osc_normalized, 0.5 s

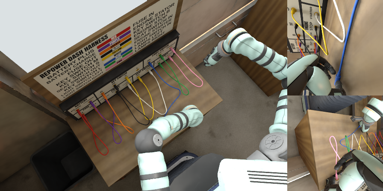R 520 -364 164, 57 -31 -76, -22 84 -50, 10, tips 14 23 90, 15 56 92, 6 36 62. L 398 2 5, -26 54 -80, -89 -46 -3, 10, tips 14 -23 90, 14 -56 92, 6 -36 62. Base. Camera 302 155 1075, 25 -18 -95, -59 -81 0

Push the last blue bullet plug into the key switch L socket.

[0.000, 0.000, 0.000, 0.000, 0.000, 0.000, 0.74, 0.000, 0.000, 0.000, 0.000, 0.000, 0.000, 0.000, 0.000, 0.000, -0.003, 0.002, -0.027, 0.000, 0.000, 0.000, 0.77, -0.001, -0.009, 0.001, -0.001, 0.020, 0.001, 0.000, 0.000, 0.000, 0.000, 0.000, 0.000]
